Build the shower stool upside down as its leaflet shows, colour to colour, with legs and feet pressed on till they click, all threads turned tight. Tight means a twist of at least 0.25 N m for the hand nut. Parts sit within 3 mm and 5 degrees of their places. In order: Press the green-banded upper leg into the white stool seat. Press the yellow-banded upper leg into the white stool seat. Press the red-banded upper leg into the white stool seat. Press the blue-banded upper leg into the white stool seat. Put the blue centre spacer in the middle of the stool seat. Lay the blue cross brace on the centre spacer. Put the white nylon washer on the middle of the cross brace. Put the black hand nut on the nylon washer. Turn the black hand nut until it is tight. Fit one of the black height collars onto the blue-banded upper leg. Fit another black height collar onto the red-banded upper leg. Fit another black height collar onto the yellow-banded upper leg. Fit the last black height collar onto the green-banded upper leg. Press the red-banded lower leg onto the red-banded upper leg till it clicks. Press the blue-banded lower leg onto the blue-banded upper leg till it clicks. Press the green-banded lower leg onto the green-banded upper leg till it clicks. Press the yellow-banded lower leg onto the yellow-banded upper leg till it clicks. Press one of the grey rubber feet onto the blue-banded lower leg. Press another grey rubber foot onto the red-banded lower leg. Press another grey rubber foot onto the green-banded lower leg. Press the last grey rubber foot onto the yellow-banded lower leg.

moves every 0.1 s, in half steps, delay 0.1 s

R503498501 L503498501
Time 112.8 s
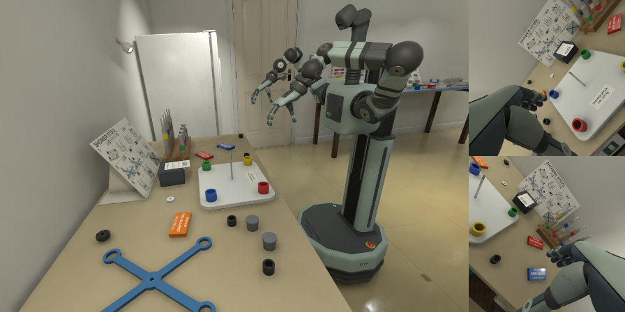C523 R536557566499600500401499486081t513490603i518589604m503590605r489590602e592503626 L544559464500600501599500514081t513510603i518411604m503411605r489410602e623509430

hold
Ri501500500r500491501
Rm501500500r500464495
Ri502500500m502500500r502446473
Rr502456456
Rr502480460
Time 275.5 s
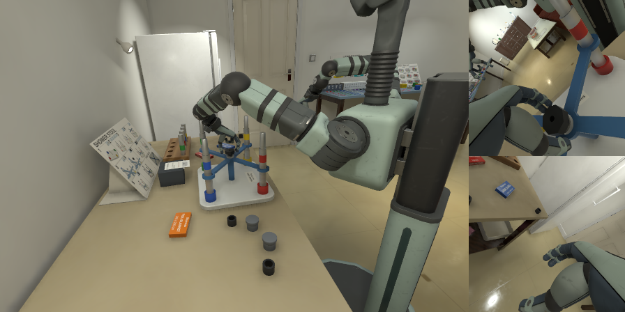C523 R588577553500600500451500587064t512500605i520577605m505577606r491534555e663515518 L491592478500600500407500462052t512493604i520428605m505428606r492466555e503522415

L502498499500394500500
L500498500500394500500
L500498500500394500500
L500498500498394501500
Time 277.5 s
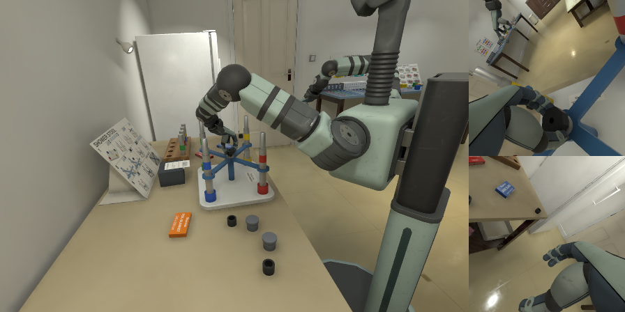C523 R588577553500600500451500587064t512500605i520577605m505577606r491534555e663515518 L492592478501600499422500438033t514484604i520438605m505438605r492466550e502517403

L501498497502610499500
L501498497502608499500
L501498497503608501500
L501498497501608502500t498481495m500510497r500499499
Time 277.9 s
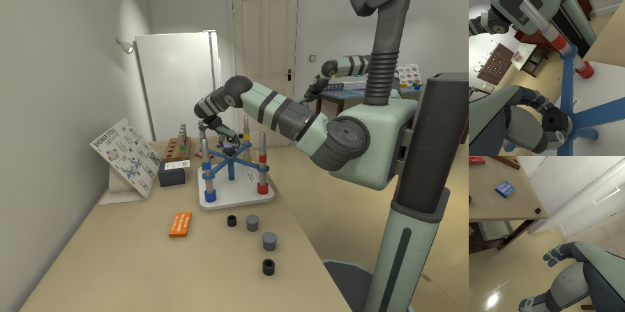C523 R588577553500600500451500587064t512500605i520577605m505577606r491534555e663515518 L492592478500600499400500508033t513484604i520438605m505438605r492465548e505525421

L502498496500610500500
L502500496500610500500t498482496
L501498497500582500500t499491499i499504500m500505499
L501498497500540500500t501500500i500499500m499500500r500501501
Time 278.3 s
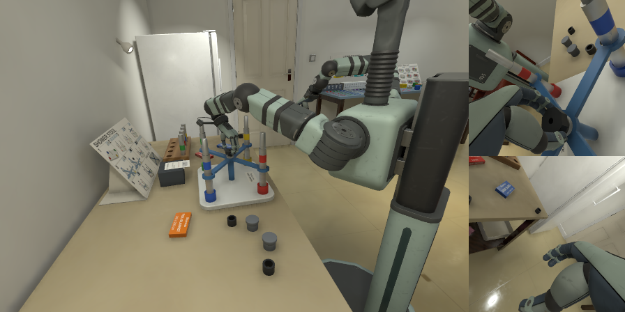C523 R588577554500600500451500587064t512500605i520577605m505577606r491534555e663515518 L492592478499600500433499574033t512484604i520438605m505438605r492464547e511531435

Lt501500500m500499500
Lt500501500i500499500
Lm500499500
Lt500501500i500499500m500499500
Lt500505500i500495500m500495500
Lt499509500i500492500m500492500r500501503
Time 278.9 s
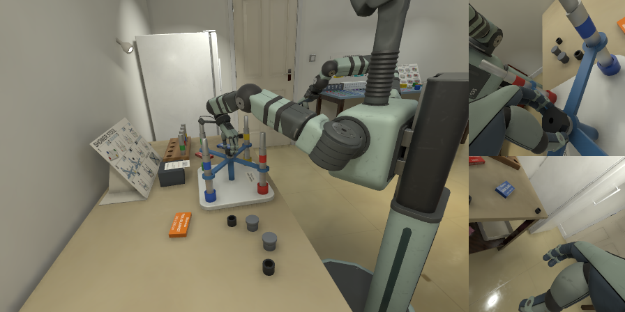C523 R588577553500600500451500587064t512500605i520577605m505577606r491534555e663515518 L492592478499600500440499580038t513486605i520435606m505436606r492465548e513532437

Lt499507500i500494500m500494500r500501505
hold
Lt500501500r500500504
L499498496499500498500r500500503
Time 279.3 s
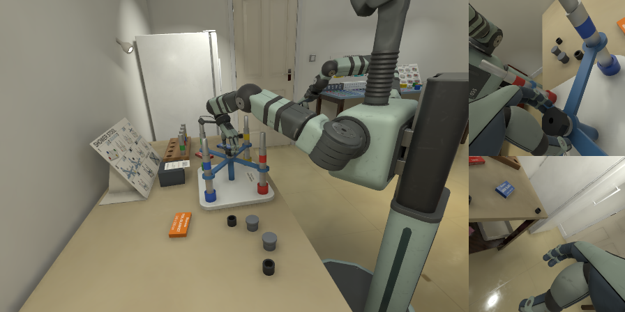C523 R588577553500600500451500587064t512500605i520577605m505577606r491534555e663515518 L492592478499600500440499580052t512493605i520429606m505429606r492466552e513532437

L496498498499492498500
L496500498500458500500
L501500497500420500500
L501498494500398500500
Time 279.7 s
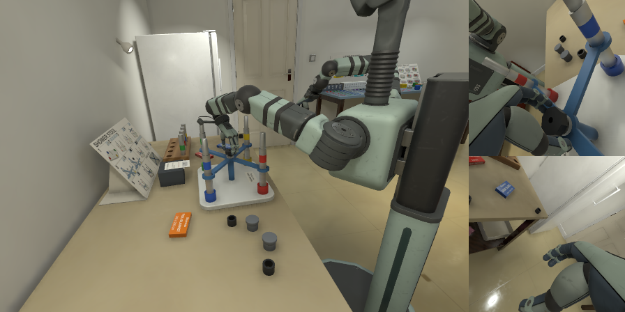C523 R588577554500600500451500587064t512500605i520577605m505577606r491534555e663515518 L491592478500600500431500573053t512494605i520428606m505429606r492466555e512533436

L499498496500394500500
L501498497500394500500
L501498497500396500500
L501498497501396502500
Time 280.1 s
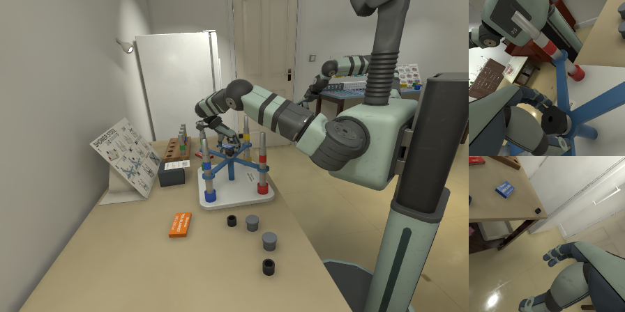C523 R588577553500600500451500587064t512500605i520577605m505577606r491534555e663515518 L491592478500600499400500506053t512494605i520428606m505429606r492466555e505526423

L501498497501394502500
L502498496500394500500
L502498499500394500500
L502498499498394501500
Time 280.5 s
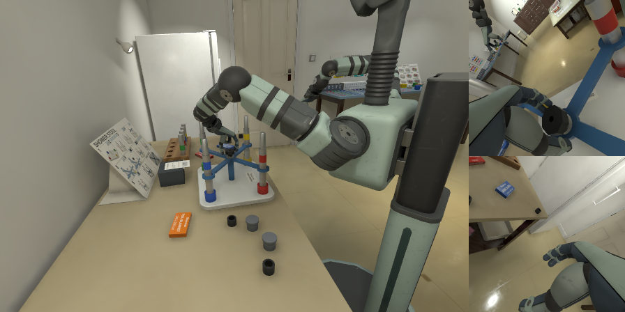C523 R588576553500600500451500587064t512500605i520577605m505577606r491534555e663515518 L491592478501600499423500436053t512494605i520428606m505429606r492466555e502517405

L500498500498394501500
L500498500499394503500
L499498498499394503500
L501498497499394503500
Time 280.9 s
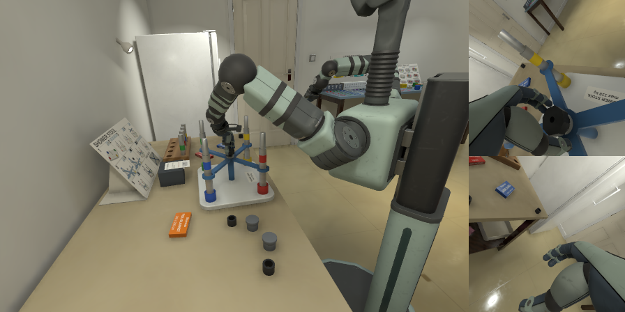C523 R588576553500600500451500587064t512500605i520577605m505577606r491534555e663515518 L491592478501600499488499401053t512494605i520428606m505429606r492466555e505510394

L500498500501398502500
L500498500501400502500t500501500m500501500
L500498500500400500500t500497500i499503500m500504500
L499498498500402500500t500493500i499507500m500508500
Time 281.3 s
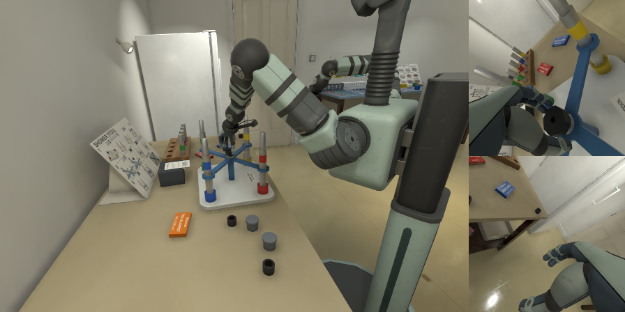C523 R588576553500600500451500587064t512500605i520577605m505577606r491534555e663515518 L491592478501600500558499418053t512494605i520428606m505429606r492466555e513503400

L500498500501426502500t500490500i500510500m500510500
L502500499501462502500t500489500i500511500m500511500
Lt500497500i500505500m500506500
Lt501503500i500505500m500501500
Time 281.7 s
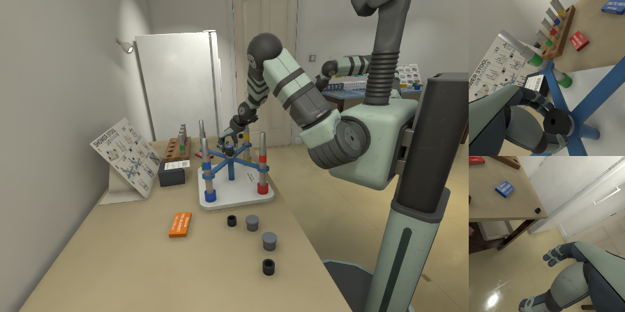C523 R588577554500600500451500587064t512500605i520577605m505577606r491534555e663515518 L491592478501600501590499457036t511487605i520438606m505439606r492466555e522500413

L498500497499526498500t501495499i500503499m500503498
L501500497499562498500t501485497i499506498m500506497r500500498
L502500496501588497500t501480496i499508498m500508497
L501500497503596498500t501485497i499507498m500506498r500500497
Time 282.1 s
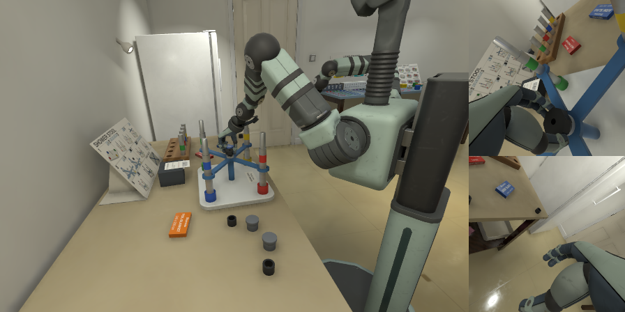C523 R588577554500600500451501587064t512500605i520577605m505577606r491534555e663515518 L491592478502600500580498441034t512487605i520440605m505441605r492466555e519501408

L501498497502600499500t500486497i499509498m500507498
L502498499502606499500t500484497i499511498m500509498r500500498
L502498499502606499500t500481496i499513497m500510497r500500498
L502498496502606499500r500500498
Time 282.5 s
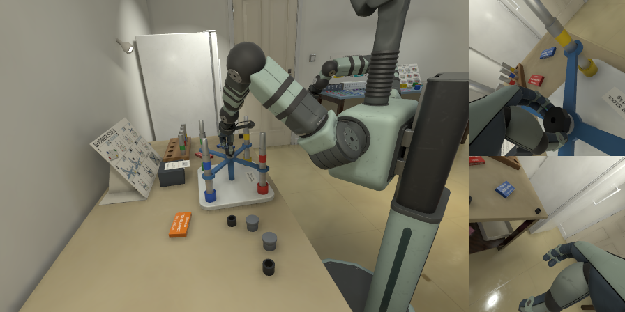C523 R588577553500600500451500587064t512500605i520577605m505577606r491534555e663515518 L491592478502600499522499402033t513485604i520439605m505441605r492466552e509507395

L501498497500606500500r500500498
L501498497500606500500r500500498
L501498497500606500500
L499498498499608498500
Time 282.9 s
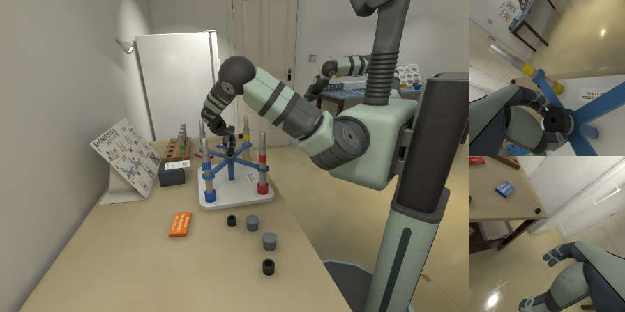C523 R588577553500600500451500587064t512500605i520577605m505577606r491534555e663515518 L491592478501600499449499414032t513485604i521439605m505441605r492466550e504513400

L499498498499606498500t500481495r500499499
L499498498500606500500
L501498497500604500500
L502498499500606500500
